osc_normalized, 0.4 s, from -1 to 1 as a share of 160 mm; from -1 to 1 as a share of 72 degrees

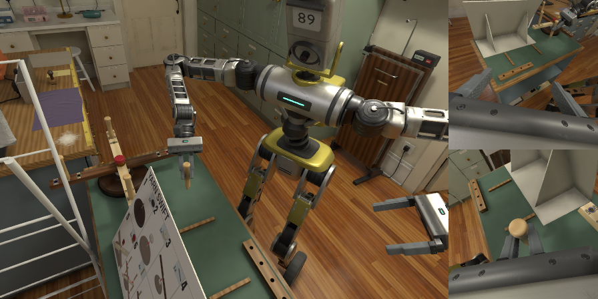R 433 -170 159, 51 56 -65, 74 -68 0, 17. L 352 365 285, 41 -77 -49, -90 -43 -7, 110. Base. Camera 873 288 783, -63 -45 -63, -62 79 5

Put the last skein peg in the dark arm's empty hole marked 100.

[-0.303, -0.510, 0.046, 0.003, 0.003, -0.094, 1.00, 0.000, 0.000, 0.000, 0.000, 0.000, 0.000, -1.00, 0.000, 0.000, 0.000]
